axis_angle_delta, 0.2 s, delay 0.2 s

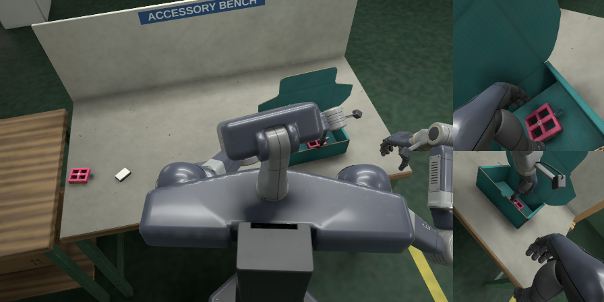R 378 -422 132, -8 -4 -100, 87 49 -9, 60, tips 15 9 125, 21 84 125, 4 84 125, -13 85 122, -28 87 109. L 548 -194 64, 0 0 -100, -96 -30 0, 77, tips 15 -1 124, 22 -93 126, 4 -93 126, -12 -94 122, -28 -94 107. Base. Camera -380 26 1172, 60 9 -79, 6 -100 -6

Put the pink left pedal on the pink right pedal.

right position: 0.1 0.0 0.0; gripper: 6.0; thumb: 0.0 0.0 0.0; index: 0.0 0.0 0.0; middle: 0.0 0.0 0.0; little: 0.0 0.0 0.0
left position: -1.6 4.2 5.3; rotation: 0.01 -0.02 -1.00 5.6; thumb: 0.0 0.0 0.0; index: 0.0 0.0 0.0; middle: 0.0 0.0 0.0; ring: 0.0 0.0 0.0; little: 0.0 0.0 0.0
base: 0.0 0.0 0.0
